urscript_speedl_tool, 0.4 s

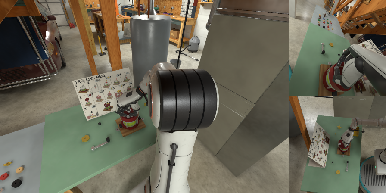R -104 583 518, -4 100 3, -100 -4 2, 2, tips 24 50 155, 26 82 157, 9 64 89, -15 61 79, -31 59 73. Base. Camera 722, 0 63 77, 100 0 0

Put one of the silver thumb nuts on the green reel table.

speedl(in_tool([0.001, 0.005, 0.001, -0.01, 0.06, -1.49]), a=5)
rq_move(255)
set_thumb([0.000, 0.000, 0.000])
set_index([0.000, 0.000, 0.000])
set_middle([0.000, 0.000, 0.000])
set_ring([0.000, 0.000, 0.000])
set_little([0.000, 0.000, 0.000])
set_base([0.000, 0.000, 0.000])
